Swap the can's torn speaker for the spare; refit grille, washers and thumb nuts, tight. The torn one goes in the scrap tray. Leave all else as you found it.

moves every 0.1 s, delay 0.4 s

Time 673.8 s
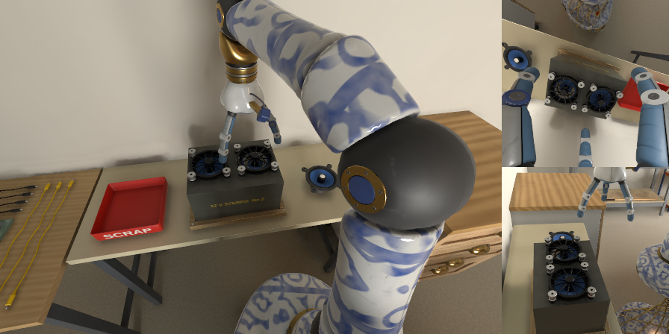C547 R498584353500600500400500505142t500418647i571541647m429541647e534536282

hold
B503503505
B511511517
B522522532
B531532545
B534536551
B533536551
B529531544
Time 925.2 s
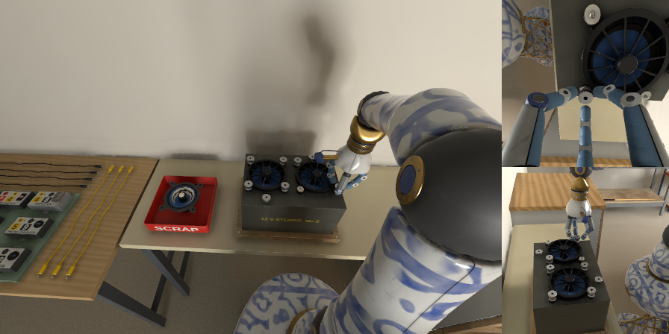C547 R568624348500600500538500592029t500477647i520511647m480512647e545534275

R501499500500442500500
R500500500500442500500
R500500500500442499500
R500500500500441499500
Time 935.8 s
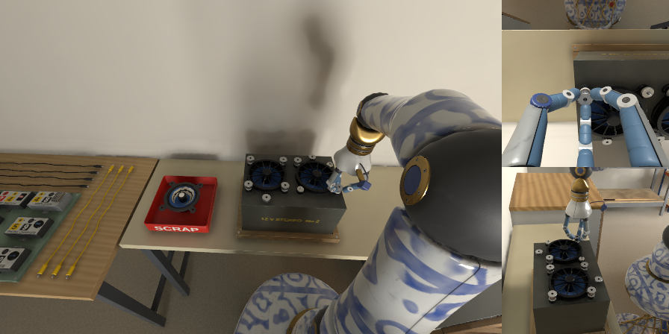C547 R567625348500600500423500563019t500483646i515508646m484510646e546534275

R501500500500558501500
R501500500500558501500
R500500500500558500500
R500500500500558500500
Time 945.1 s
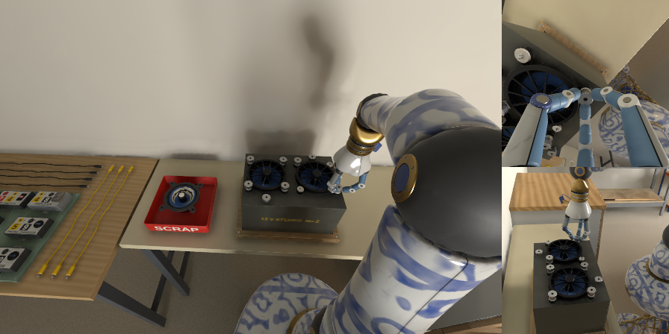C547 R568626348500600500504500400019t500483646i515509646m484509646e544534276

R500499500500479500500t500498500i501501500m499500500
R500499500500463500500t500498499i502501499m498500499
R500499500500449499500t500498499m498501499
R500499500500442499500
R500500500500440500500t500498500i501500500m499501500
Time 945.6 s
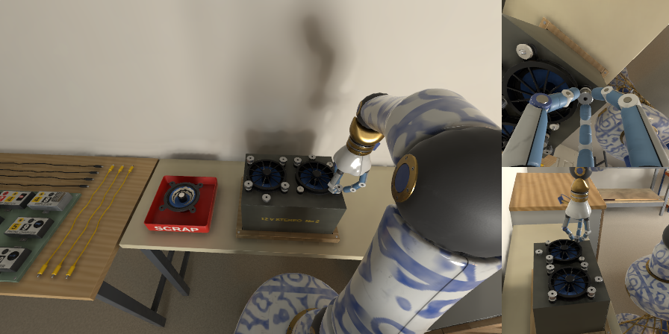C547 R568625348500600500514500401023t500481647i517510646m483510647e544534276

R500500500500439500500i501500501m499501501
R500500500500440500500i502500501
R500499500500440500500
R501499500500440500500
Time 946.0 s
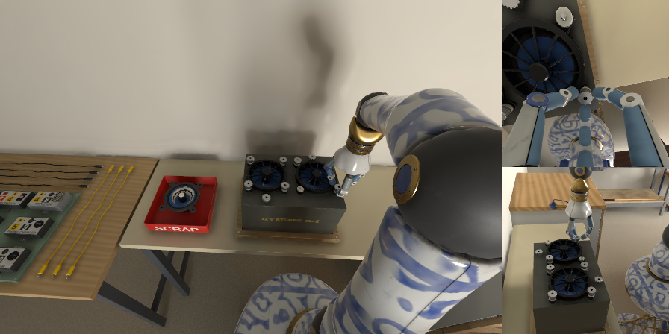C547 R568625348500600500577500436027t500479646i518511645m481510646e544534275

R500500500500440500500
R500500500500440500500
R500500500500440500500
R500499500500440500500
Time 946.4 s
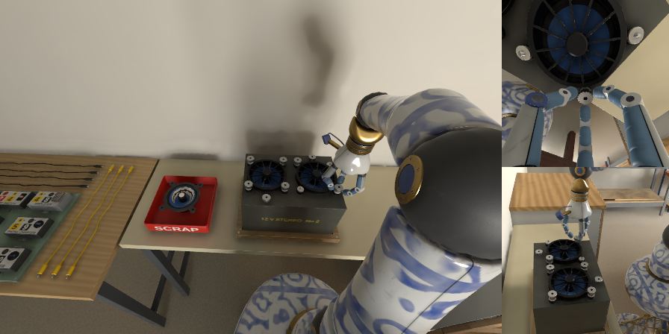C547 R568625348500600500598500518029t500478646i520511646m480511647e545534275

R500499500500440500500
R500500500500440500500
R500500500500441500500
R501500500500441499500
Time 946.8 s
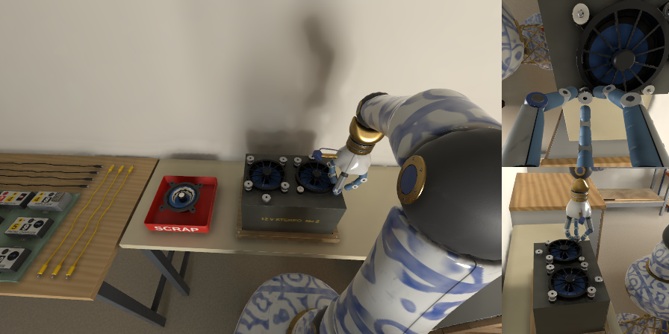C547 R567625348500600500549500587029t500478646i520511646m480511647e545534275

R500500500500440499500
R500500499500440500500
R500499500500440500500
R500499500500440500500
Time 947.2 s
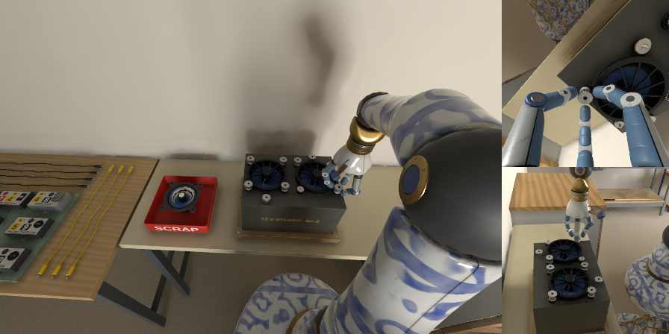C547 R568625348500600500475500597029t500478646i520511646m480511647e545534275

R500500500500440500500
R500500500500441500500
R500500500500448500500
R500500500500458500500
